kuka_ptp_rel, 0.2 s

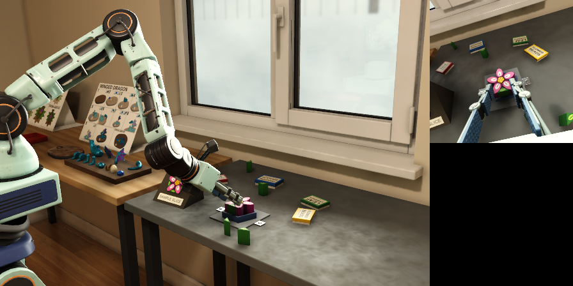R joints 19 56 -46 121 120 73 36, 456 -347 876, 77 -2 -64, -4 -100 0, 41. Torso joints 367. Base. Camera -397 -1093 1343, 71 66 -27, 67 -74 -4

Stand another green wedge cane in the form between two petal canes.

PTP_REL {A1 -3.05, A2 -2.57, A3 -1.20, A4 0.24, A5 -1.14, A6 -1.80, A7 2.45}
GRIP(35.2)
